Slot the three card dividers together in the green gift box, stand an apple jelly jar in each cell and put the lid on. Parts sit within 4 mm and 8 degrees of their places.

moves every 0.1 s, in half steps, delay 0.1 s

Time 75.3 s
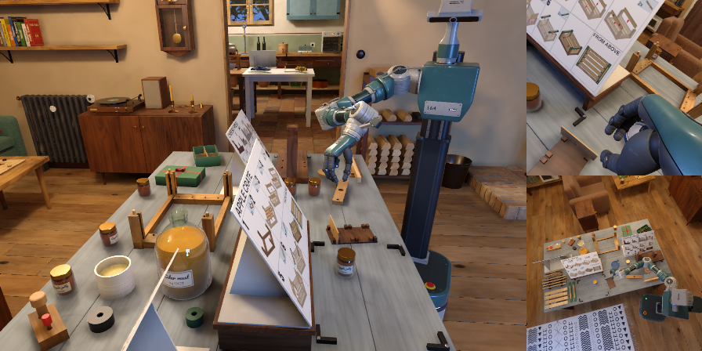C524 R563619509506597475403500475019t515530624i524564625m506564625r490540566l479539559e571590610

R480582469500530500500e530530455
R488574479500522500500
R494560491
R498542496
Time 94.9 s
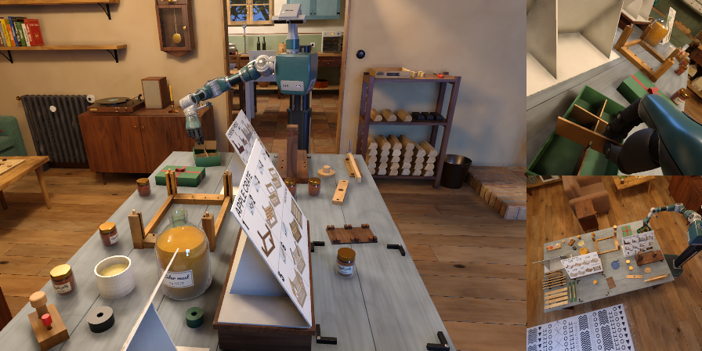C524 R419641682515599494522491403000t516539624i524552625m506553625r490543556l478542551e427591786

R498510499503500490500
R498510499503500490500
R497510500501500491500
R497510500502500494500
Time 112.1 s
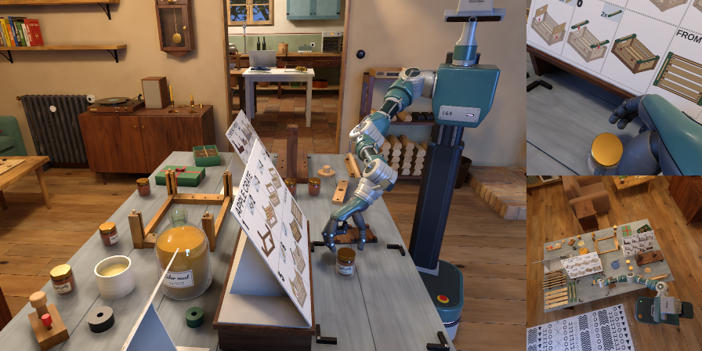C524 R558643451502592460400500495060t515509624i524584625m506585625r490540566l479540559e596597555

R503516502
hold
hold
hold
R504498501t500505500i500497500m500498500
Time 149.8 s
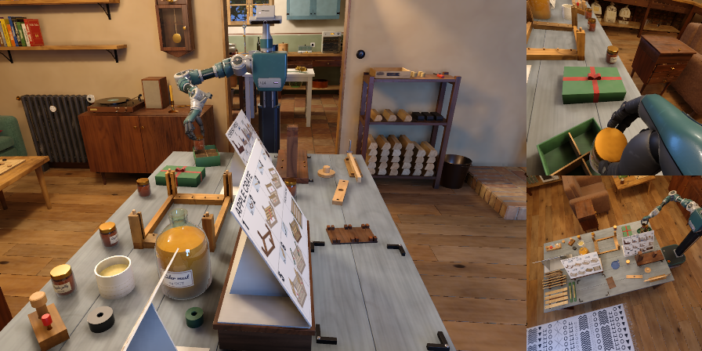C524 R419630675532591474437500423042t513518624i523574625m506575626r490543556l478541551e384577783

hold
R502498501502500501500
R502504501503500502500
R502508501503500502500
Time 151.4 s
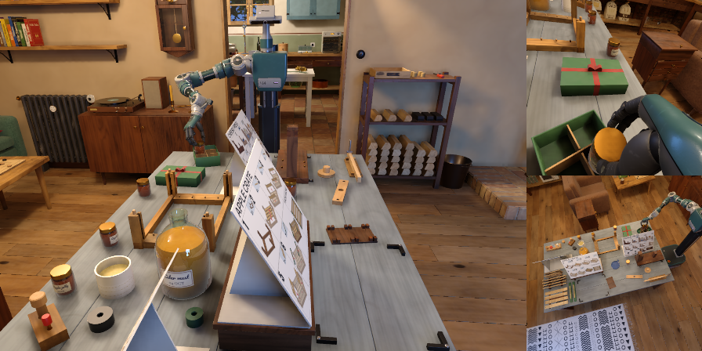C524 R419638675531592475437501423042t515517624i523574625m506574626r490543556l478541551e385581781

R502510501t501521495
R503508502
R503508502
R502508501
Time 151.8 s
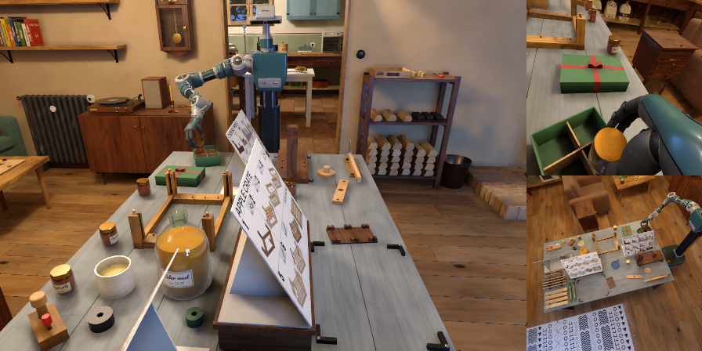C524 R419640675531592475436501423042t515518624i523574625m506574626r490543556l478541551e385582781

R502510501
R502510501
R502510504
R502510504
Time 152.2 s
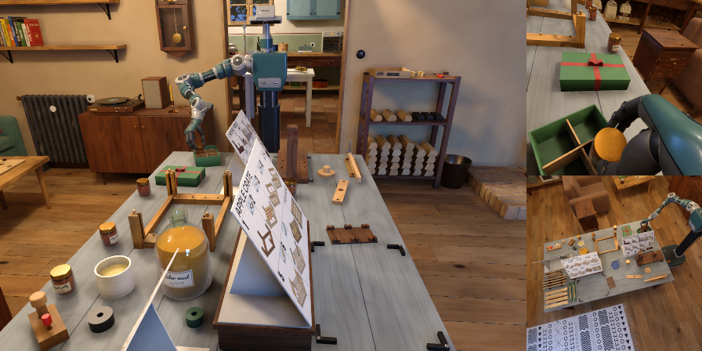C524 R418643674531592475437500423042t515518624i523574625m506574626r490543556l478541551e386583781

R503510502
R502508501
R502508501
R502506501
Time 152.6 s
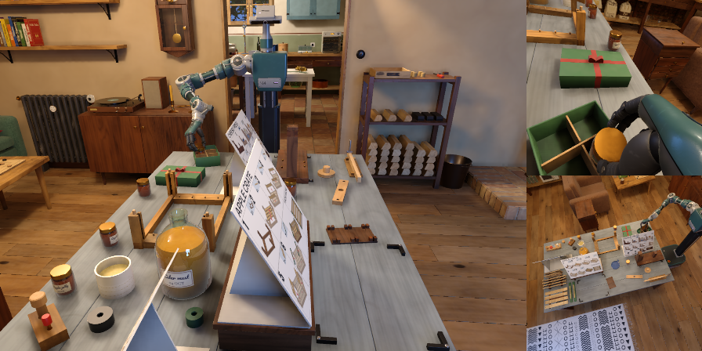C524 R419645675531592475436501423042t515518624i523574625m506574626r490543556l478541551e386584781

hold
R502504501502500501500
R502498501500500500500
R502498501500500500500
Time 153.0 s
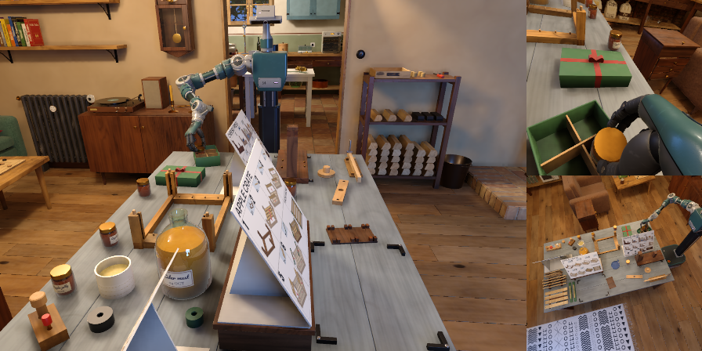C524 R419646675531592475437500423042t515517624i524574625m506574626r490543556l478541551e386585781

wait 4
Rt500513498i499494499m500494498
Rt500502500i500499500m500499500
Rt500499500i500501500m500501500
Rt500499500i500502500m500502500
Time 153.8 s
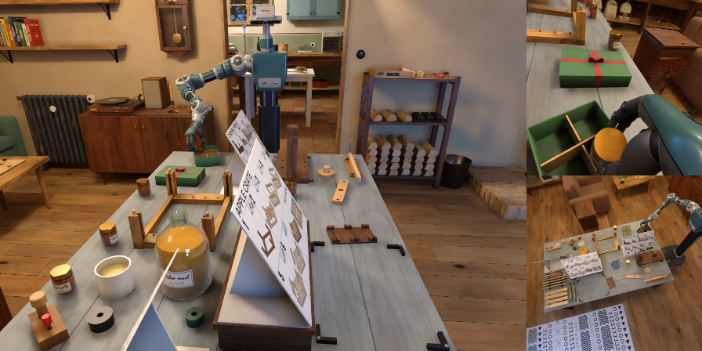C524 R418646674531592475437500423044t515516624i524575625m506575626r490543556l478541551e386584781

R503500502t500499500i500502500m500502500
Rt500498500i500502500m500503500
Rt500493500i500507500m500508500r500499502l500499502
Rt500494500r500497504l500499503
Ri500505500r500498506l501498506
Rt500499500r500500504l500500504
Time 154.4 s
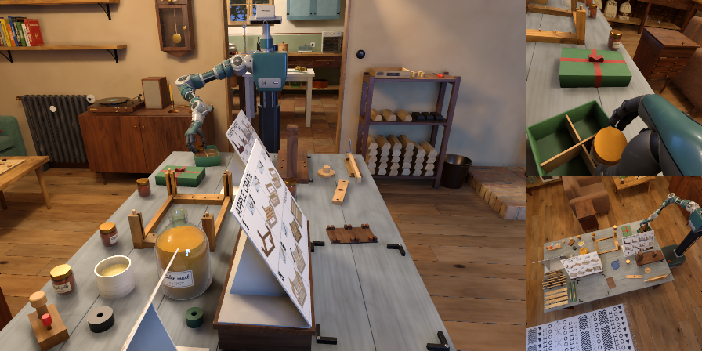C524 R419646675531592475437500423058t515510624i524582625m506583626r490542558l478541552e386585781

R502490501r500500503l500500502
R502468501r500500502l500500502
R496444502r500500502
R487422501502504501500r500500502
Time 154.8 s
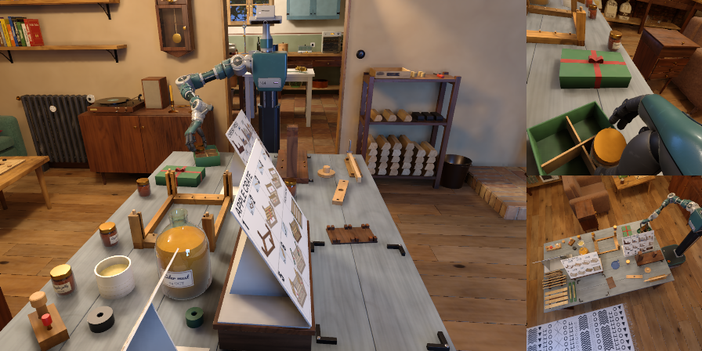C524 R419644675531592475436500423060t514509624i524584625m506584626r490541563l478540557e386584781

R470414501502514501500r500500502l500500502
R452414498500526500500
R437422499500534500500l501500501
R428426500500538500500r500499501
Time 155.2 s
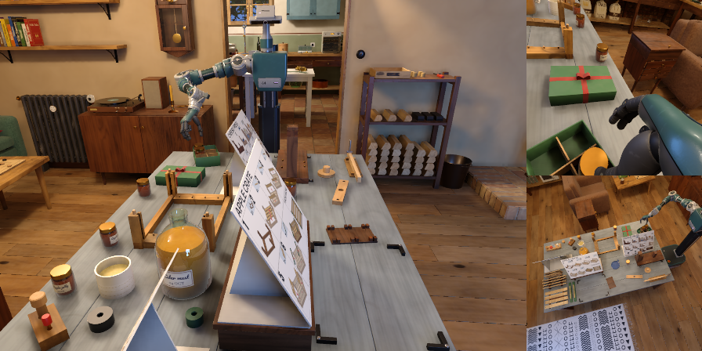C524 R412628674528592473430500429060t514509624i524584625m506584626r490541565l478540559e384577782

R422426499499540502500
R420424499499538502500
R420426499500536500500
R424428500500536500500
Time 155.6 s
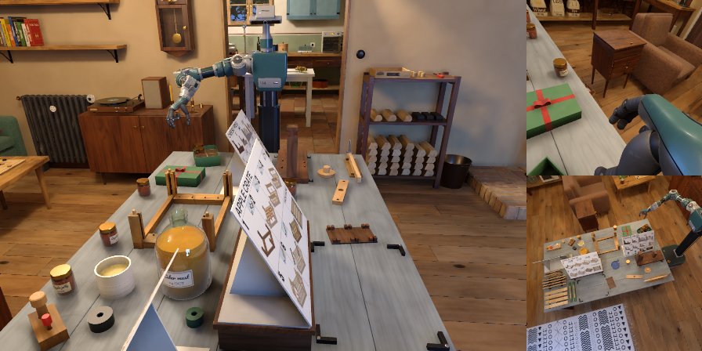C524 R396613673520592466413500451060t514509624i524584625m506584626r490540566l479540559e383573782

R430432499500536500500
R434436497499538502500e504494471
R435438498499540502500e507498463
R434436499500540503500e509498457
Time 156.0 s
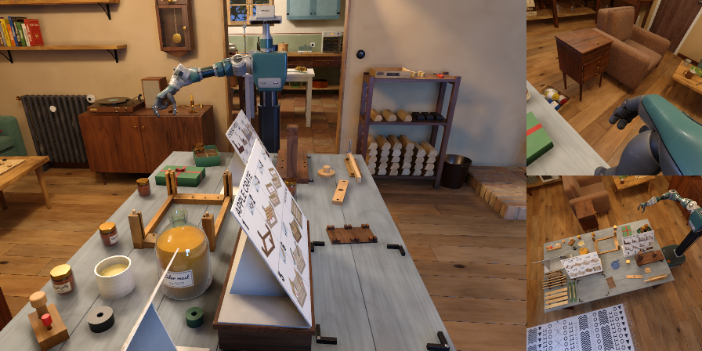C524 R380599672511592462403501474060t514509624i524584625m506584626r490540566l479540559e384572778

R434438499502538501500
R440442499500534500500
R448450500499530502500
R460460501499522502500
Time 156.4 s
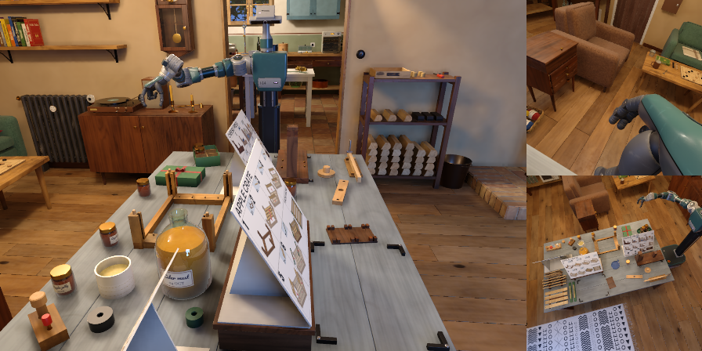C524 R366587671501592461400501501060t514509624i524584625m506584626r490540566l479540559e386571769

R474472501499514502500
R490486500
hold
R503498502502502501500
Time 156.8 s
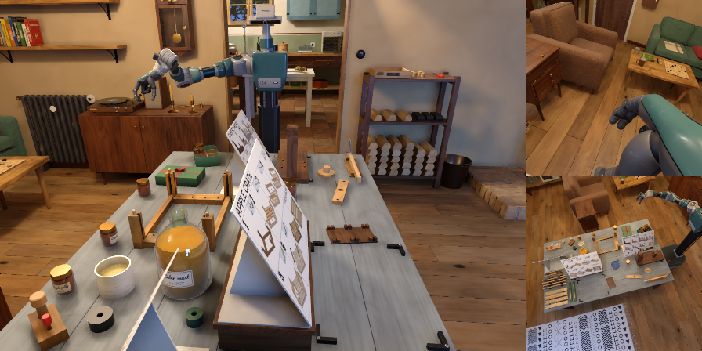C524 R360581671496592461401501512060t514509624i524584625m506584626r490540566l479540559e387570764

hold
R503498502500500500500
B501500502
B503501508
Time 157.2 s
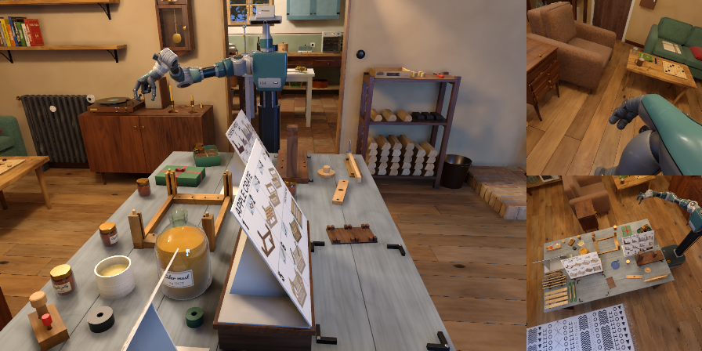C524 R360581671496592461401500512060t514509624i524584625m506584626r490540566l479540559e388570764

B506501519
B509502531
B513504543
B516505553
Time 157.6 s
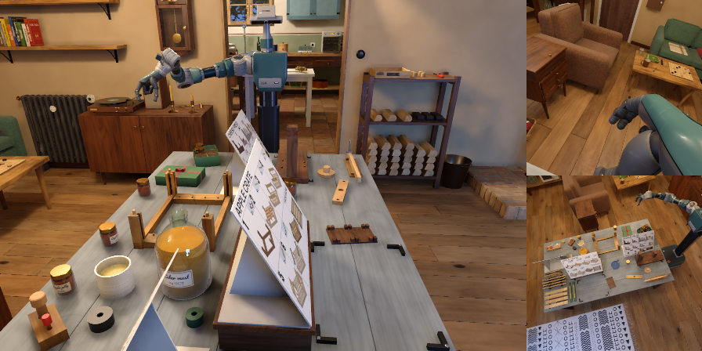C524 R366581663498592461400501508060t514509624i524584625m506584626r490540566l479540559e390570756

B519506562
B521506569
B523507575
B524508580
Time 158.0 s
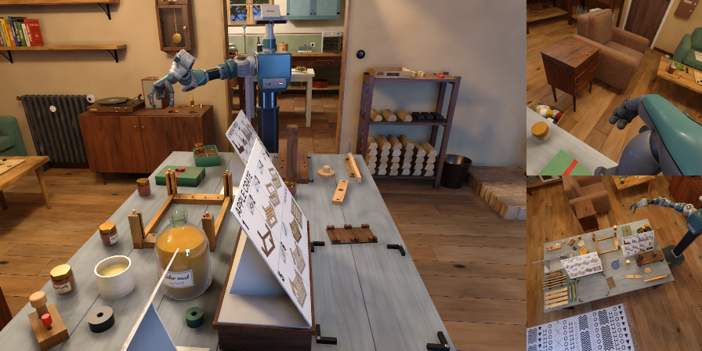C524 R394581633504592461400501491060t514509624i524584625m506584626r490540566l479540559e402570729

B525508583
B526508584
B526508583
B525508581
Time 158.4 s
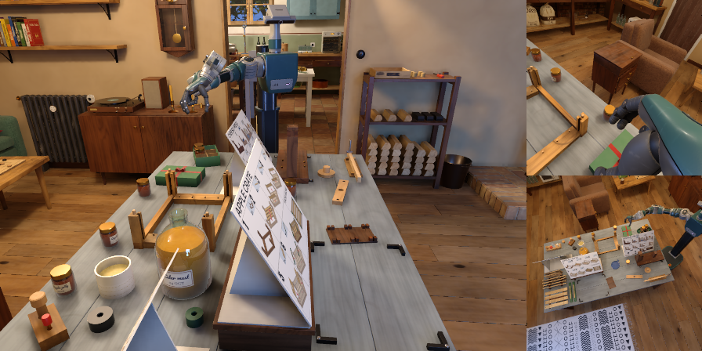C524 R440581601513592463405501468060t514509624i524584625m506584626r490540566l479540559e425570697

B523507576
B521507571
B519506564
B517505556
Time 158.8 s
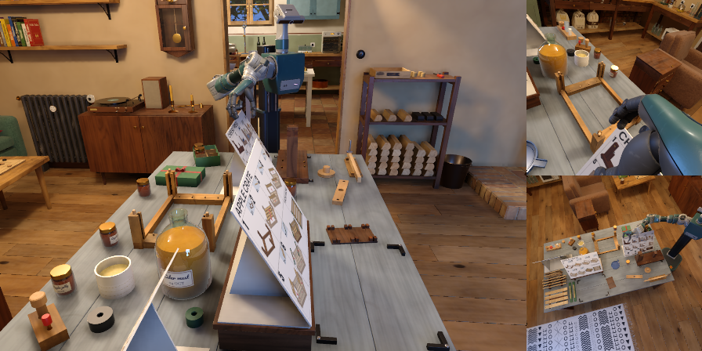C524 R489581581521592467415500448060t514509624i524584625m506584626r490540566l479540559e453570671

B514504546
B511503535
B507502523
B504500511
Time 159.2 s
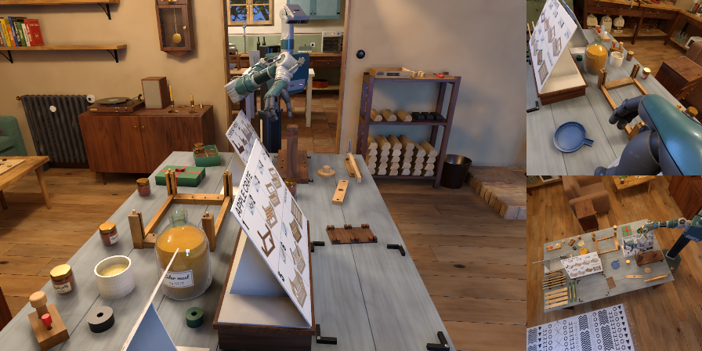C524 R522581574525592470423500437060t514509624i524584625m506584626r490540566l479540559e473570659

hold
hold
hold
hold
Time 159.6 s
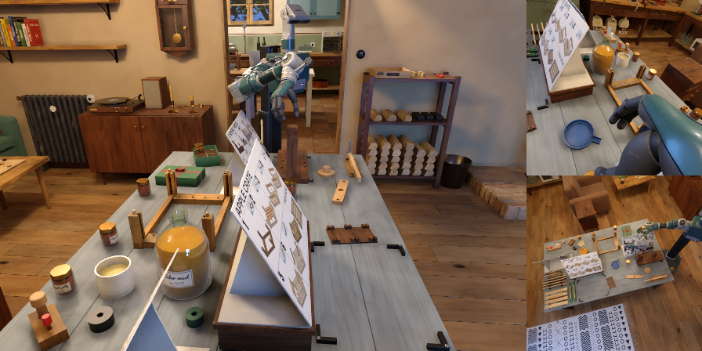C524 R526581574526592470424501435060t514509624i524584625m506584626r490540566l479540559e476570657

R504512498500508500500i500501500
R504526491500516500500
R504542483500524500500
R507550480499530502500
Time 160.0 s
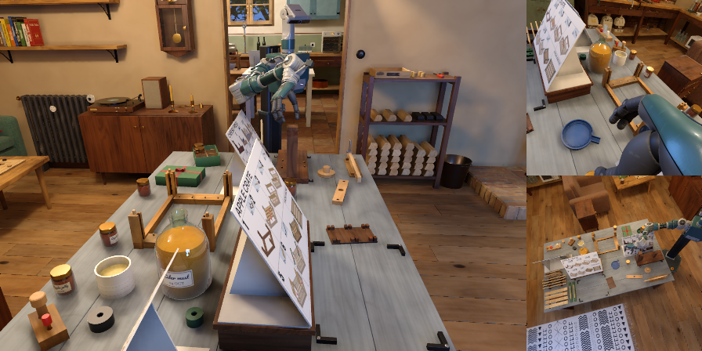C524 R526583573524592469421501439060t514509624i524584625m506584626r490540566l479540559e478571656

R508558481499536502500
R507560483498538499500
R506558485498538499500
R505556489497538500500
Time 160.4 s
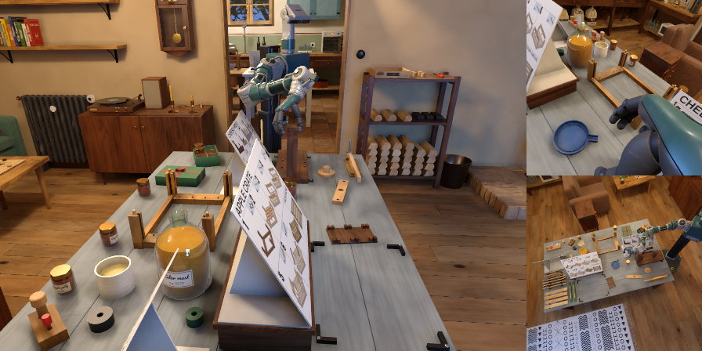C524 R528595568516592464409501460061t514509624i524585625m506584626r490540566l479540559e488576654

R506562495499538502500
R507572500499540502500
R507576507500540500500
R506576516498538499500e550516502
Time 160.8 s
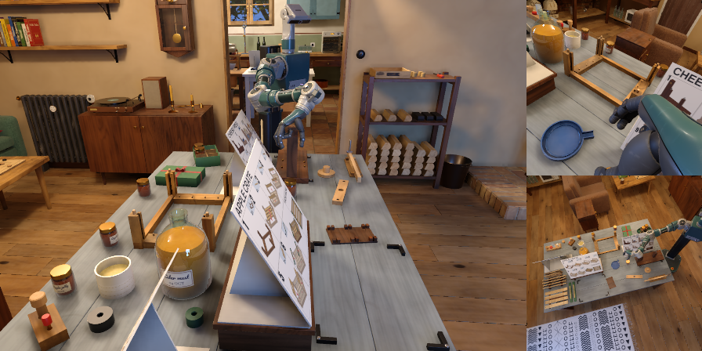C524 R528608566506592461401500486061t514509624i524585625m506584626r490540566l479540559e500580653

R501570526497538500500e545516503
R500564532499538502500
R503558534500534500500
R503550530500530500500
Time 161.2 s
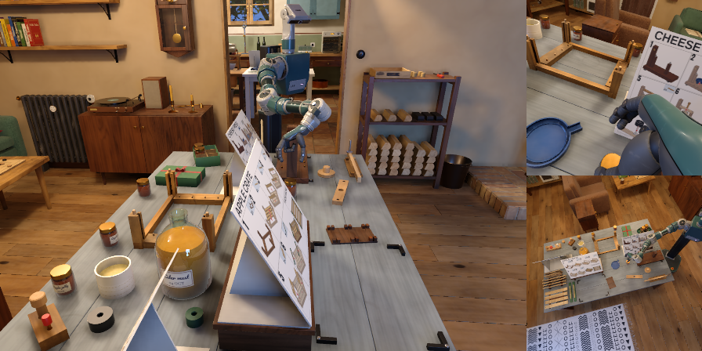C524 R529624569495592460401500513061t514509624i524585625m506584626r490540566l479540559e510584654

R502540521500520500500
R500530514500512500500
R499516509
hold
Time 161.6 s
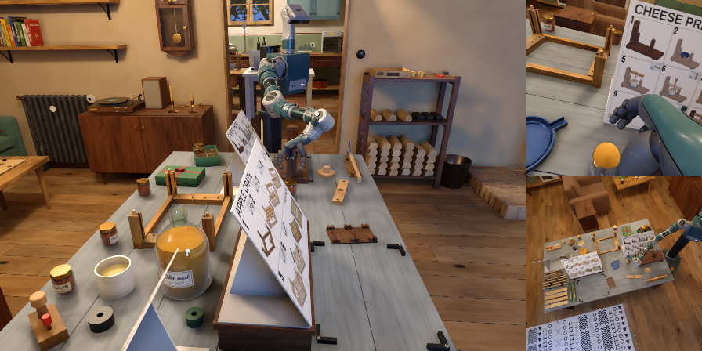C524 R529633573488592462404500529061t514509624i524585625m506584626r490540566l479540559e515587655

hold
hold
R500494503
Re502506497
R499496504e499516494
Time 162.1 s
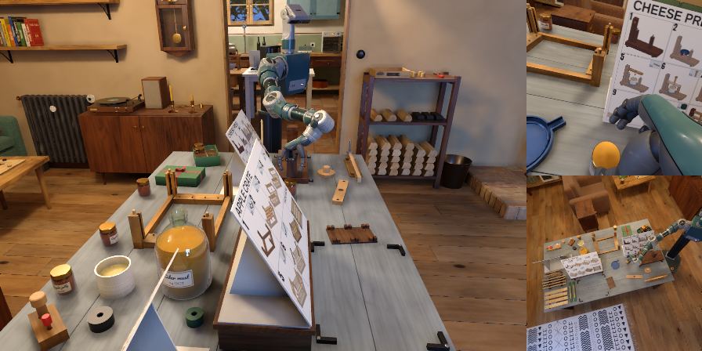C524 R529633574488592462404500529061t514509624i524585625m506584626r490540566l479540559e516587655

Re498522496
R499498504e501516496
Re502514497
hold
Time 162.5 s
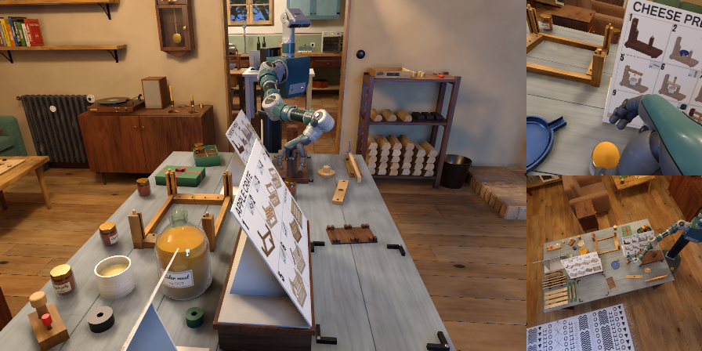C524 R529633574489591461404500529061t514509624i524585625m506584626r490540566l479540559e514590655

hold
hold
hold
R499528504
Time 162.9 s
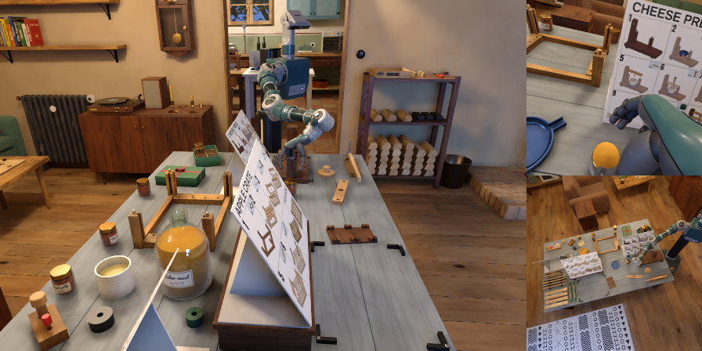C524 R529632574489591461404501529061t514509624i524585625m506584626r490540566l479540559e515591654

R498548506503500502500
R496568509
R500500500500500500500
hold
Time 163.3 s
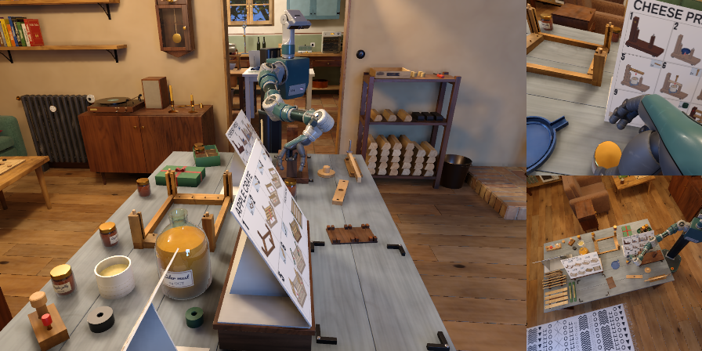C524 R529633573490591460404502529061t514509624i524585625m506584626r490540566l479540559e515591654

hold
hold
hold
R498522506503500502500
R497542510505500503500
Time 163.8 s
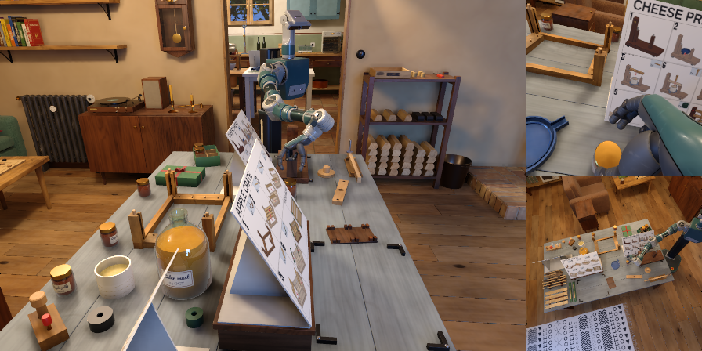C524 R529632573490591460404502529061t514509624i524585625m506584626r490540566l479540559e515591655

R496562512
R500502500500500500500
hold
R500502500
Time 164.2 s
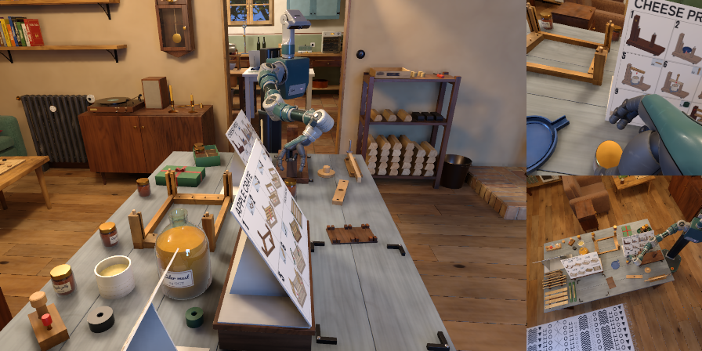C524 R529633572490591460405503530061t514509624i524585625m506584626r490540566l479540559e516591654

hold
hold
R499520509504500505500
R498538513505500506500
R497560515
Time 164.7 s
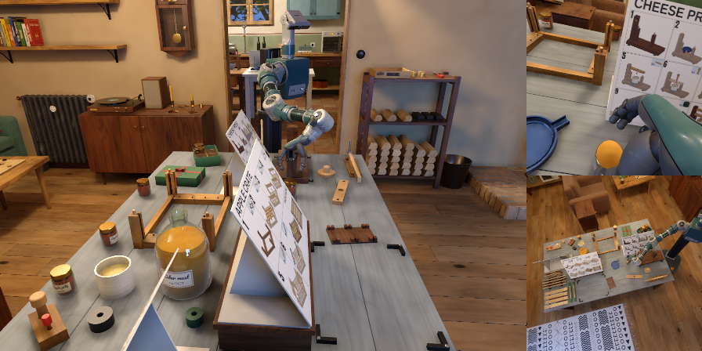C524 R529633572490591460405503530061t514509624i524585625m506584626r490540566l479540559e516591655

R503502500500500500500
hold
hold
hold
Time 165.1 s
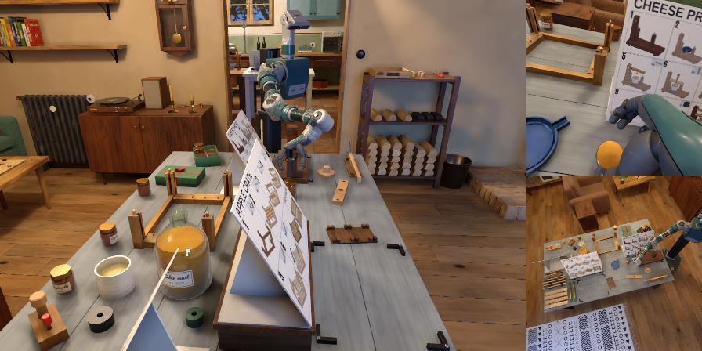C524 R529633572490591459405503530061t514509624i524585625m506584626r490540566l479540559e516591655

hold
R502498501500500500500
R503492502
R502486504
